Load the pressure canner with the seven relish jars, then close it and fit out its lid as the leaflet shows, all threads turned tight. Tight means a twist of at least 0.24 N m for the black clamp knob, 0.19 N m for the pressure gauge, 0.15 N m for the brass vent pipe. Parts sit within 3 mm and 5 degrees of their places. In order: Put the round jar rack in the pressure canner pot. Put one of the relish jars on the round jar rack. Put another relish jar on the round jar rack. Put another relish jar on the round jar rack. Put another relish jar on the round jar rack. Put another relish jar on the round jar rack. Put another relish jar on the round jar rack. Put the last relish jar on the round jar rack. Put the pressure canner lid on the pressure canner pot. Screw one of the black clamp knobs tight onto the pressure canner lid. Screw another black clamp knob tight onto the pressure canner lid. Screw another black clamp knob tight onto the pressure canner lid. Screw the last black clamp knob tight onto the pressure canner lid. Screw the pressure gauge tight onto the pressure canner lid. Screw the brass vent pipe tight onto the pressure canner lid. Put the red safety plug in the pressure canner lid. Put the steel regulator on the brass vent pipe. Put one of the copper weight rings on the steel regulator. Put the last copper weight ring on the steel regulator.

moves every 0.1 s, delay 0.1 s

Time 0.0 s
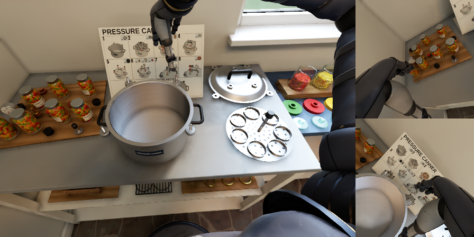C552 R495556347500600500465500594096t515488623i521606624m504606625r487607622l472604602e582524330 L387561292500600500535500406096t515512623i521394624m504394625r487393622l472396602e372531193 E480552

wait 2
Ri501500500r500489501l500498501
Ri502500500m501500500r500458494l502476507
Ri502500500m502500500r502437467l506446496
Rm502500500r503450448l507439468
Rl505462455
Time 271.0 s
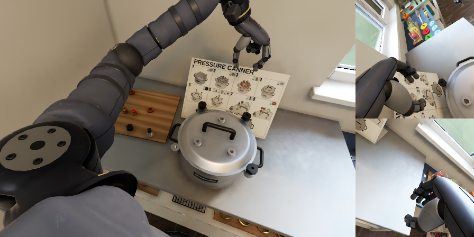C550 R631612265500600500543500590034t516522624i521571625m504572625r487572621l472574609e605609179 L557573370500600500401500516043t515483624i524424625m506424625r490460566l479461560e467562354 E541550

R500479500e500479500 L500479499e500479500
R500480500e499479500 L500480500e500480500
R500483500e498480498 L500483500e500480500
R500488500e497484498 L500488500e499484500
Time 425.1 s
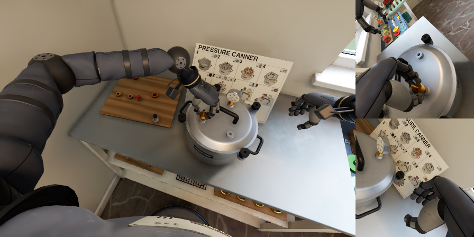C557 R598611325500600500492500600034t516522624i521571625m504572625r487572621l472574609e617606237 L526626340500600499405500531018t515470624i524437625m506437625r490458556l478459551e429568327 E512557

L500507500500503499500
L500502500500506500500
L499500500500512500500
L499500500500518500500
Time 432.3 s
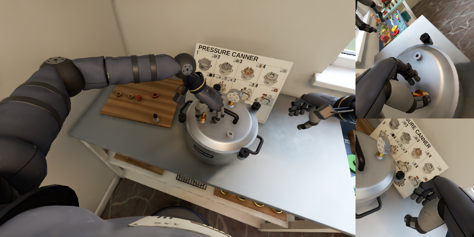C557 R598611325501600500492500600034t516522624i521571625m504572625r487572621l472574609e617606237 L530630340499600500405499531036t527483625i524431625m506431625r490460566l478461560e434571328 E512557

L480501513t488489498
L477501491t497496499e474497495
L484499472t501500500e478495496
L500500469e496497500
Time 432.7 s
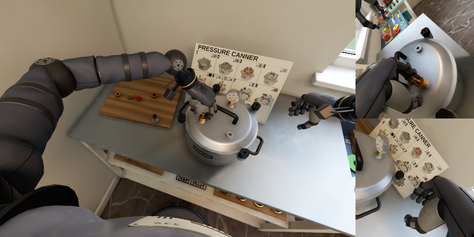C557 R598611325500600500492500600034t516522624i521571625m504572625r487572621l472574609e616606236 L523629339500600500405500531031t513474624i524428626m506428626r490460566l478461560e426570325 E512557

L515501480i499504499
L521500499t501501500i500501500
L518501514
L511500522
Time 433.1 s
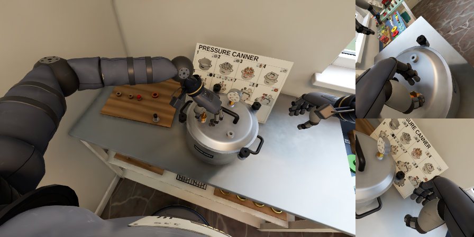C557 R598611325500600500492500600034t516522624i521571625m504572625r487572621l472574609e617606237 L530630337499600500405500531032t522479625i524432625m506431625r490460566l478461560e433570328 E512557

L504500525t492496500
L491500523t489493500
L480501512t490489499i500499500
L477501491t497496499e475497495
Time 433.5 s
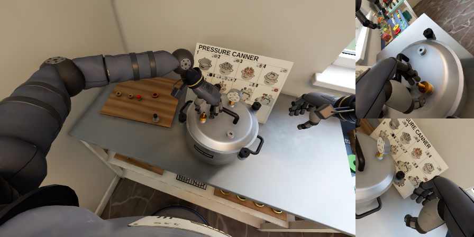C557 R598611325500600500492500600034t516522624i521571625m504572625r487572621l472574609e617606236 L528629344500600500405500531029t515476625i524432625m506431625r490460566l478461560e434571327 E512557

L484499472t500500499e477496495
L500500469t502502500i500506499e495498499
L515501479i499505499e512501503
L521500498i500501500e520501505
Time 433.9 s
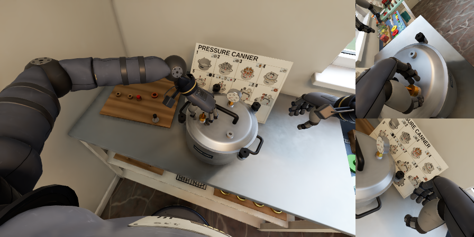C557 R598611325500600500492500600034t516522624i521571625m504572625r487572621l472574609e617606237 L525630336500600500405500531029t514475624i524431625m506430626r490460566l478461560e427570326 E512557

L516501513
L502501515
L489503512t493496500
L489503508t490495499
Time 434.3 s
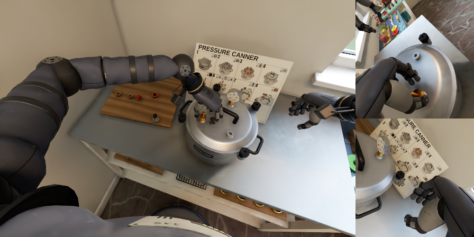C557 R598611325500600500492500600034t516522624i521571625m504572625r487572621l472574609e617606237 L527630339500600500405500531031t518478625i524431625m506431625r490460566l478461560e431571327 E512557

L495501503t494496499
Lt499499500
Lt502501500
hold
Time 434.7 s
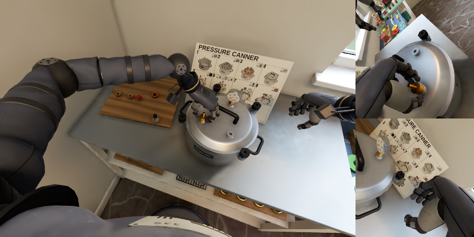C557 R598611325500600500492500600034t516522624i521571625m504572625r487572621l472574609e617606237 L526630340500600500405500531028t513474624i524431625m506431625r490460566l478461560e430571327 E512557

hold
Lt500496500i500504500m500504500
Li500505500m500505500
Lt500496500i500505500m500505500
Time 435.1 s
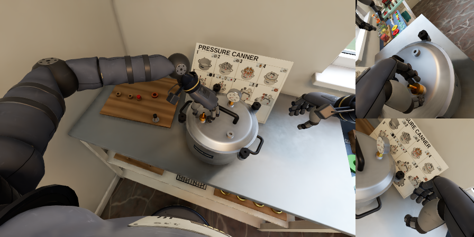C557 R598611325500600500492500600034t516522624i521571625m504572625r487572621l472574609e617606237 L526630340500600500405500532023t515473624i524434625m506434625r490460566l478461560e430571327 E512557

Lt500501500i500505500m500505500
Li500506500m500501500
Lt500499500i500501500
Lt502484496i499506498m500507497r500500499l501500499
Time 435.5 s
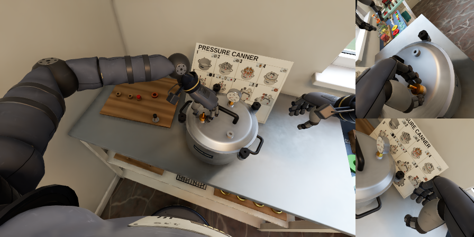C557 R598611325500600500492500600034t516522624i521571625m504572625r487572621l472574609e617606237 L526630340500600500405500532022t515474624i524438626m506436626r490460566l478461560e430571327 E512557

Lt503472491i498511496m500512495r500500497l501500497
Lt502476492i498510496
Lt503474490i497512495m499513494r500500497l501500497
L501500500500501500500t503475491r500500497l501499498
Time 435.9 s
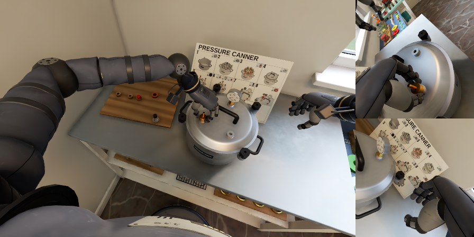C557 R598611325500600500492500600034t516522624i521571625m504572625r487572621l472574609e617606237 L526630340500600500405500532018t515470624i524438625m506437625r490460563l479461557e430571327 E512557

L501500500500505500500l501499498
L501499500500509500500r500500497l500500498
L501500500500513500500t503473489i498514495m500513494l500500498
L501500500500516500500r500499497l500500498
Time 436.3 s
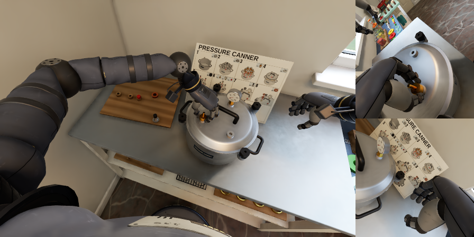C557 R598611325500600500492500600034t516522624i521571625m504572625r487572621l472574609e617606237 L526630340500600500410500543017t516470624i523438625m506438625r490460560l479460554e432572327 E512557

L501499500500518500500t501471488i498515494m500513494l500499498
L501499500500518500500t501473490i498514495r500499498
L502499501500518500500t501471489i498515495l500499499e517497503
L502499501500517500500t501468486i497516494m499515493r499499499l500499499
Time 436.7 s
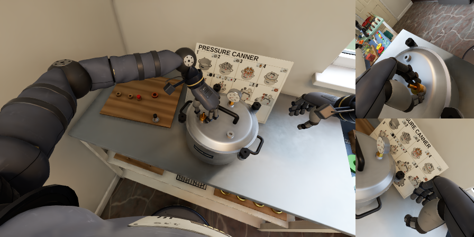C557 R598611325500600500492500600034t516522624i521571625m504572625r487572621l472574609e617606237 L527630340500600500424500565017t517470624i524438625m506438625r490459557l479459552e439572328 E512557

L502499501500516500500t501465484i497518493m499516492
L502499501500515500500r500499499
L502499501500514500500r500499499
L502499500500512500500
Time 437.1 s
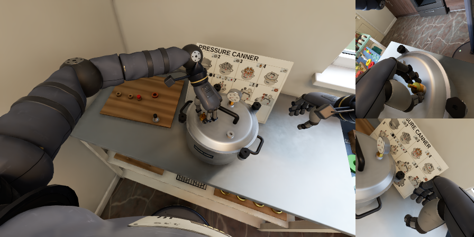C557 R598611325500600500492500600034t516522624i521571625m504572625r487572621l472574609e617606237 L527630340500600500440500580016t517470624i525438625m505439625r490458556l478458551e445572329 E512557

L502499500501510500500
L503499500501507500500
L503499500500505500500
L502499500500503500500
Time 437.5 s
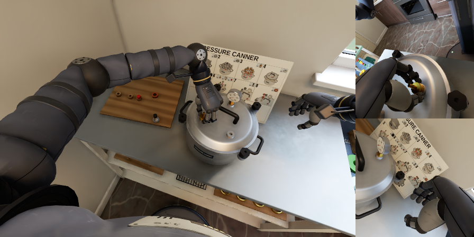C557 R598611325501600500492500600034t516522624i521571625m504572625r487572621l472574609e618606237 L527630340500600500450500586016t517470624i525438625m505439624r490458556l478458551e449572329 E512557

hold
hold
L502499500t500466484m500515493
Lt499475490i497513495m500511495
Lt500493498i499504499m500503499
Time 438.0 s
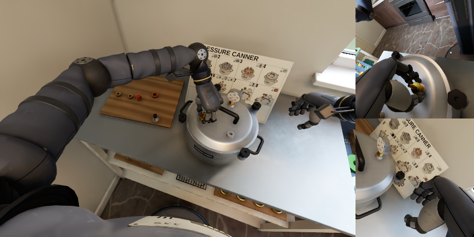C557 R598611325500600500492500600034t516522624i521571625m504572625r487572621l472574609e617606237 L527630340500600500451500587016t517470624i525438625m505439625r490457556l478458551e449572329 E512557

Lt500501500i500499500m500499500
Lt500502500i500498500m500498500
Lt500502500i500497500m500497500
L501500500500500500500t500503500i500496500m500496500r500500501
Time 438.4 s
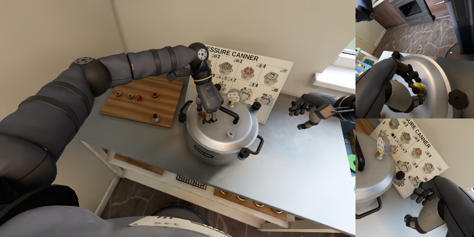C557 R598611325500600500492500600034t516522624i521571625m504572625r487572621l472574609e617606237 L527630340500600500451500587022t517473624i525436625m505437625r490457556l478458551e449572329 E512557

L500500500t499507500i500492500m500492500r500502503l500501504
Li499494500m501493500r500502506l500501503
Lt499503500r500501504l501502506
Lt499500500l501501504
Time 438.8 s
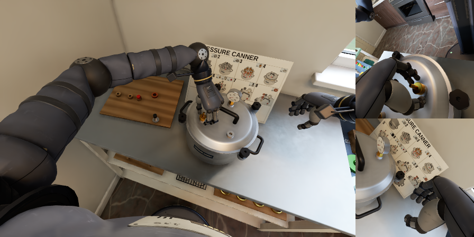C557 R598611325500600500492500600034t516522624i521571625m504572625r487572621l472574609e617606237 L527630340500600500451500587035t516479624i524428626m506429625r490460560l478459554e449572329 E512557

Lr500500502l500500503
L500500500500497500500l500500502
L499500500500493500500r500500502
L499500500500488500500r500500502
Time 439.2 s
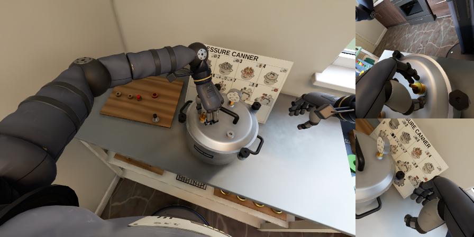C557 R598611325500600500492500600034t516522624i521571625m504572625r487572621l472574609e617606237 L527630340500600500447500585036t515479624i524428626m506428625r490459563l478461559e448572329 E512557

L499500499500484500500r500500502l500500501e484499500
L499500499500479500500r500500502
L499500499500475500500
L499500499500474499500
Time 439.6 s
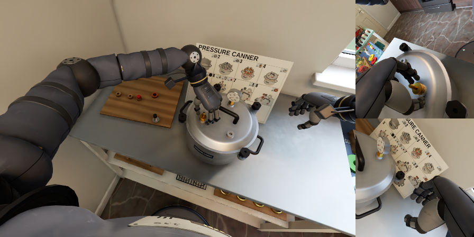C557 R598611325500600500492500600034t516522624i521571625m504572625r487572621l472574609e617606237 L527630340499600500428500569035t515479624i524428626m506428625r490460565l478461559e442572328 E512557

L499500499500475499500
L499500499500479500500e482495498
L499500499500483500500
L500499500500488500500
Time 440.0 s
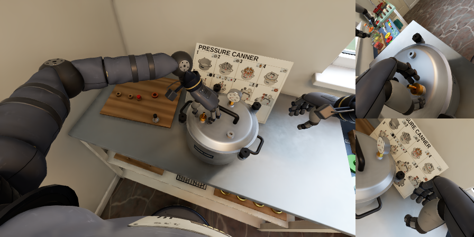C557 R598611325500600500492500600034t516522624i521571625m504572625r487572621l472574609e617606237 L527631340500600500409500541035t515479624i524428626m506428625r490459566l478461560e433572327 E512557

L500500500500492500500
hold
hold
hold
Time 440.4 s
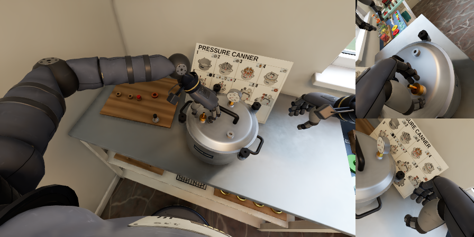C557 R598611325500600500492500600034t516522624i521571625m504572625r487572621l472574609e617606237 L526631340500600500405500532035t515479624i524428626m506428625r490459566l478461560e430571327 E512557

Lt500496500i500505500m500504500
hold
Lt500496500i500506500m500504500
Lt500496500i500506500m500504500
Li500506500m500504500
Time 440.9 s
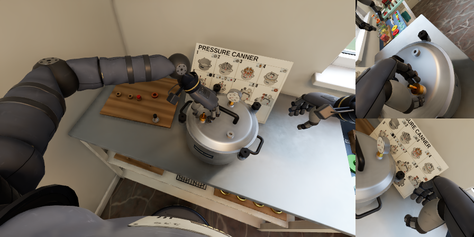C557 R598611325500600500492500600034t516522624i521571625m504572625r487572621l472574609e617606237 L526630340500600500405500532026t516474624i524434626m506432625r490459566l478461560e430571327 E512557

Lt499497500i500506499m500504500
Lt499501500i500501499m500504500
Lm500504500
Lt501492498i499504499m500502499
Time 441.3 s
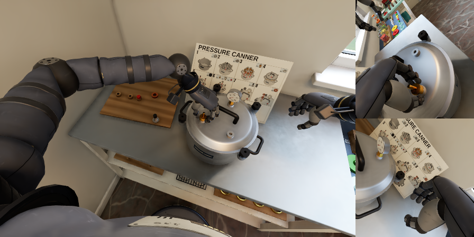C557 R598611325500600500492500600034t516522624i521571625m504572625r487572621l472574609e617606237 L527630340500600500405500532022t515474624i524437625m506437625r490459566l478461560e430571327 E512557

Lt502478494i498511497m500508496r500500498l501500498
Lt503472491i498514496m499511495r500500497
Lt502474491m499511495l501500497
L500500501500501500500i498514495m499512495r500500497
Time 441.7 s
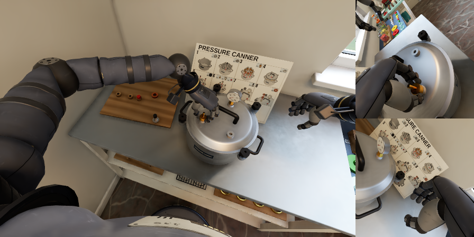C557 R598611325500600500492500600034t516522624i521571625m504572625r487572621l472574609e617606237 L527631340500600500405500532017t515471624i524439625m505438625r490460563l479460557e430571327 E512557

L501500501500504500500m500512495r500500497l501500498
L501500501500509500500l500500498
L501500501500513500500t503472489i497515494m500514494r500500497l500500498
L501500501500515500500t503468486i496517493m500515493l500500498
